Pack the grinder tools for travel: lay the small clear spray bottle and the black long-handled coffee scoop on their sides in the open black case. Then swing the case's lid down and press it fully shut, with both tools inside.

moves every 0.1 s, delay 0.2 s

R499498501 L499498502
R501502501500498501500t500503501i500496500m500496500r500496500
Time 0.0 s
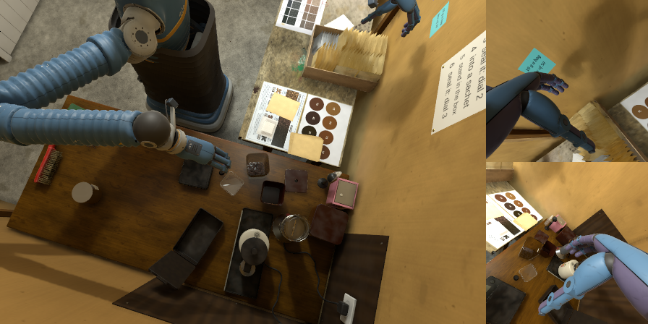C577 R473715303500600500596500472116t515473639i523611642m506611642r489611637e329678322 L620706413500600500404500528116t515527639i523389642m506389642r489389637e568722519

R505509501501494502500t500506502i500493500m500493500r500493500
R509518500502490503500t500509502i500490500m500490500r500490500
R512524498502487505500t500510501i500490500m500489500r500490500
R514527498502484506500t500509503i500489500m500489500r500489500
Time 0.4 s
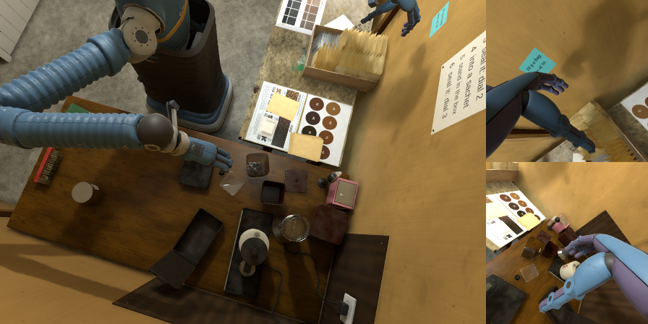C577 R475717303498600501597502477113t515477640i523605642m506606642r489606637e331679320 L620706413500600500404500528116t515527639i523389642m506389642r489389637e568722519

R517528499502483507500t500509501i500489500m500489500r500489500
R518528500502482507500t500511501i500489500m500490500r500489500
R519527500502482507500t500512500i500490500m500489500r500489500
R521525501501482508500t500505499i500490500m500489500r500489500
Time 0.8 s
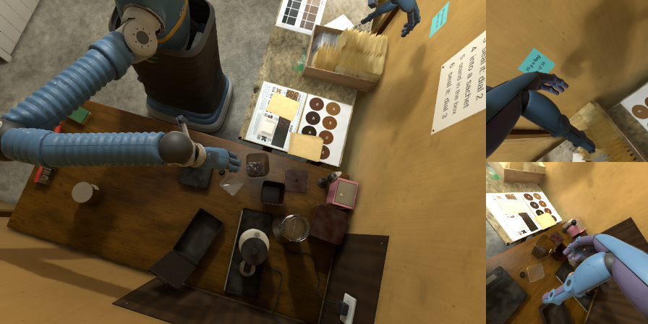C577 R481730302488599503599512500086t515490643i523591642m506591642r490592637e341688309 L620706413500600500404500528116t515527639i523389642m506389642r489389637e568722519

R522524502501483508500t500504500i500489500m500489500r500489500 L499498501
R520520502501485507500t500504498i500489500m500489500r500490500
R515514502500488505500t500507499i500495500m500495500r500495500 L499498501
R512509502500491504500t500506501i500495500m500495500r500495500
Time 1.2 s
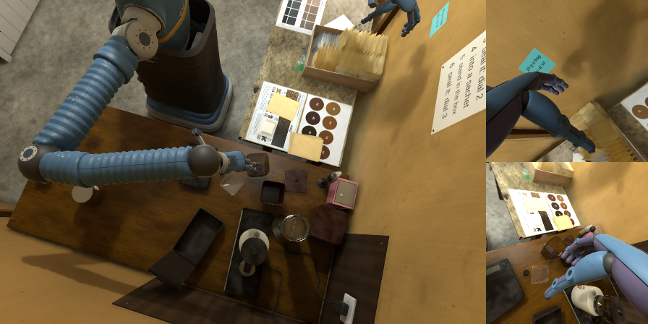C577 R489741302477597501594522525066t515496643i523578642m506578642r490578637e358702297 L620706413500600500404500528116t515527639i523389642m506389642r489389637e568722519

R511508503500492504500t500507501m500497500
R512510502500491505500t500509501e549580485
R515511502500490506500t500502501i500498500e558581490
R518511503500489506500t500513502i499491498m500496499e560566495
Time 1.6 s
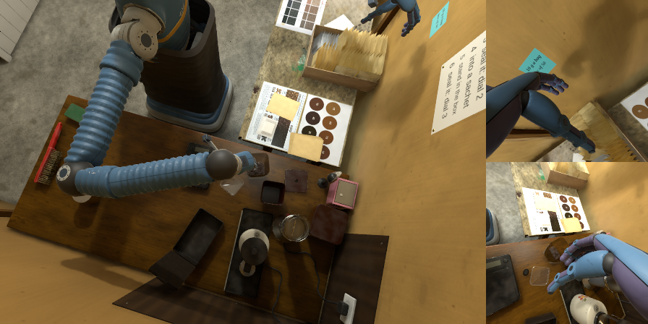C577 R495746302471596497588528538051t515505644i523571642m506571642r490572637e372723289 L620706413500600500404500528116t515527639i523389642m506389642r489389637e568721519

R521511505499487507500t500501500i500499500m501500500
R525511507498485508500t500502499i500502500m500501500e561536501
R530510508498483509500t500498499e557516501
R532510508498483510500e554504502
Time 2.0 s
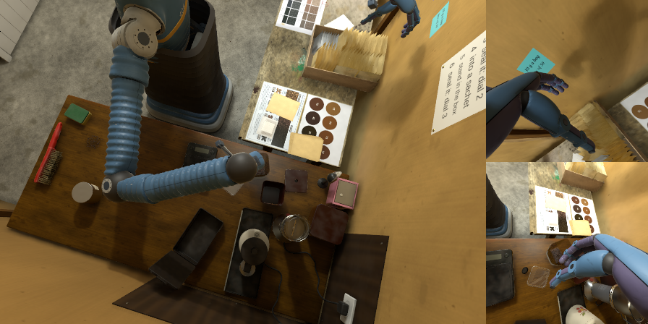C577 R502752302463593492577535553040t515513645i523567642m506569642r490571637e395749287 L620706412500600500404500528116t515527639i523389642m506389642r489389637e568722519

R531508507498484509500e550498503
R529505507498486508500e541487502
R527503507497487507500e534477501
R526503508497487507500e532472501
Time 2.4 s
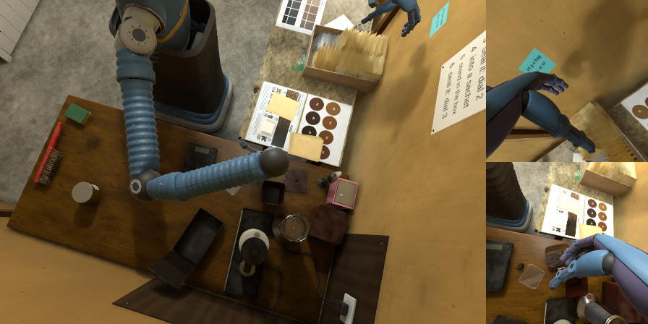C577 R515756304454587480557546568044t515512644i523570642m506571642r490571637e417752288 L620706413500600500404500528116t515527639i523389642m506389642r489389637e568721519

R526503508498487507500e533472503
R527504508498486508500e535471505
R529504508498485508500e537466507
R530506509498484509500e540464510 L499499502
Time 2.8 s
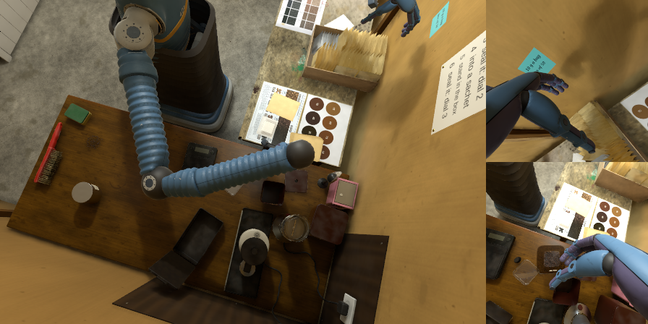C577 R526758307450580468538554575044t515512644i523570642m506571642r490571637e430741288 L620706413500600500404500528116t515527639i523389642m506389642r489389637e568722519

R530506509498483509500e542465513
R529506510498483509500e543467516
R528508509498484509500e542469518
R527508509498484509500e541471520
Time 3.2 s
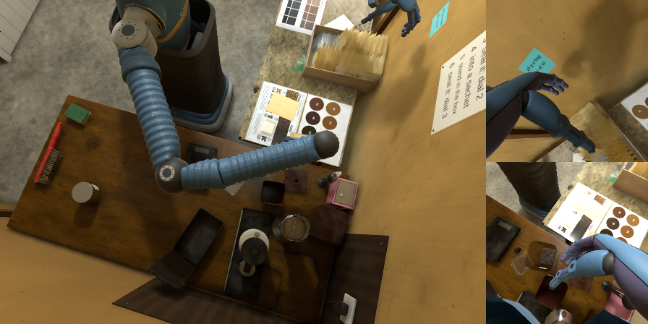C577 R539761309448572454511559580044t515512644i523570642m506571642r490571637e446726292 L620706413500600500404500528116t515527639i523389642m506389642r489389637e568721519

R526508509498483509500e541475522 L499499501
R525507508499483509500e541475524
R524507508499483509500e541477527 Le499501496
R523508509499483509500e540481528
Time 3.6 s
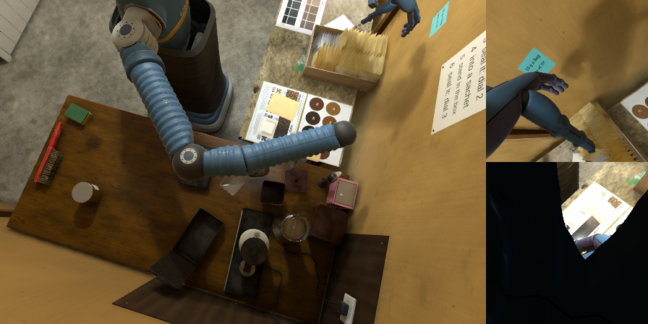C577 R551764311452563440484561577044t515512644i523570642m506571642r490571637e462714300 L620706413500600500404500528116t515527639i523389642m506389642r489389637e568722519

R523509509499483509500e540486529
R523510508499484510500e539488531
R522509508499484510500e537490531
R521508509499483509500e536492531
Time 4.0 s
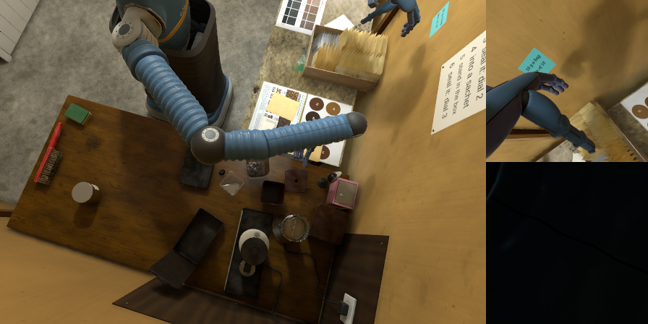C577 R561769314459556428457558570044t515512644i523570642m506571642r490571637e477704311 L620706413500600500404500528116t515527639i523389642m506389642r489389637e568722518

R520509509499483509500e534496531
R519512508499483510500e533502530
R520510507499483510500e531503529
R519509506499483510500e528505527
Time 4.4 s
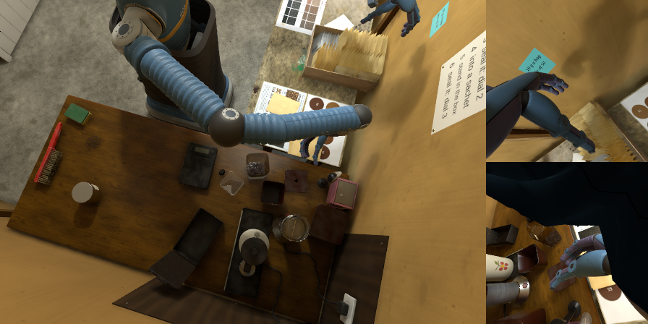C577 R569773316468551420437552558044t515512644i523570642m506571642r490571637e490699323 L620706413500600500404500528116t515527639i523389642m506389642r489388637e568722518

R518511506499484510500e527508527
R518512505499484510500e525511525
R518512505499484510500e524513524
R517511504499483511500
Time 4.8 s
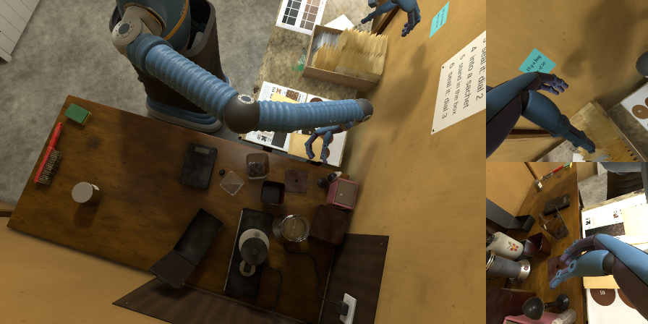C577 R580778318482546413416540538044t515512644i523570642m506571642r490571637e500699333 L620706413500600500404500528116t515527639i523389642m506389642r489388637e568721518

R516511503499483511500
R516510501499484510500
R515511500499485510500
R514513499499484511500
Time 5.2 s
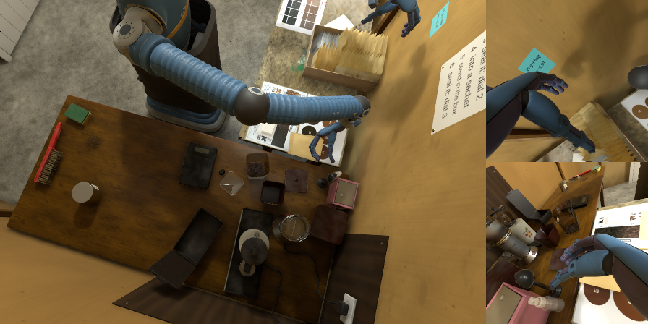C577 R587783319495543410406527518044t515512644i523570642m506571642r490571637e507702341 L620706413500600500404500528116t515527639i523389642m506389642r489388637e568722518

R513512498499485511500
R511512497498486510500e513510516
R509510497498488508500
R506508496499490507500
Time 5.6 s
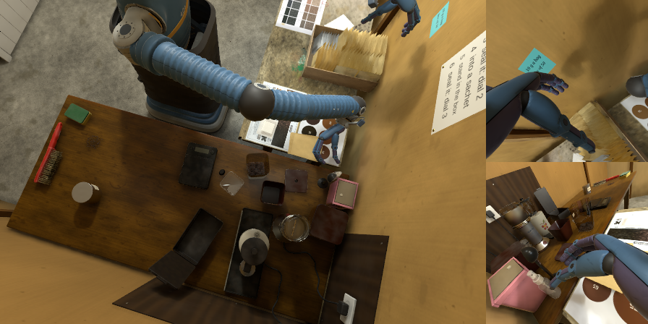C577 R595790317510543410401510494044t515512644i523570642m506571642r490571637e511705345 L620706413500600500404500528116t515527639i523389642m506389642r489388637e568722518

R504507497500493506500
R502504498500495503500
R501500499499498501500
hold
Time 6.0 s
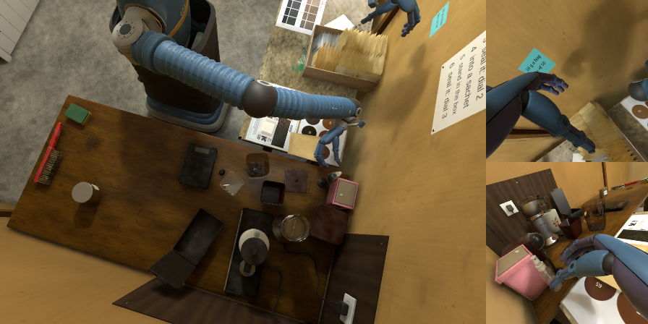C577 R598794316516543411402501482044t515512644i523570642m506571642r490571637e513707348 L620706413500600500404500528116t515527639i523389642m506389642r489388637e568722518

R499498501500500500500
hold
R499498500
R501501494
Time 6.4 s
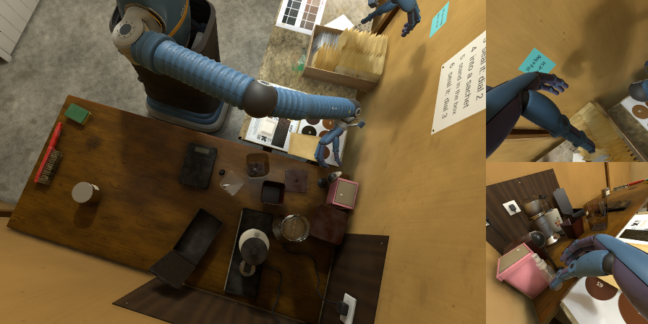C577 R599794315518542411402500480044t515512644i523570642m506571642r490571637e513707349 L620706413500600500404500528116t515527639i523389642m506389642r489388637e568721518

R504504487
R506506482e503522499
R507507481e501528495
R505507482
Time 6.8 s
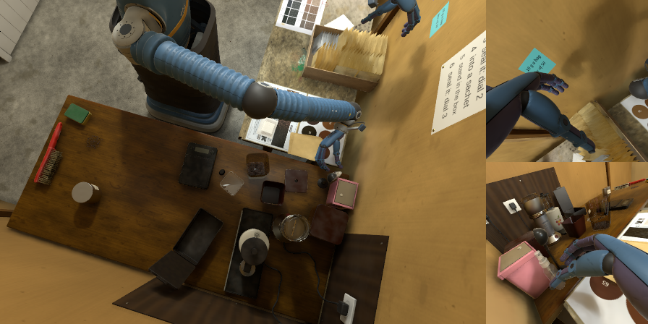C577 R600796312518543411402500480044t515512644i523570642m506571642r490571637e513709348 L620706413500600500404500528116t515527639i523389642m506389642r489388637e568722518

R504505486
R502500493
hold
hold
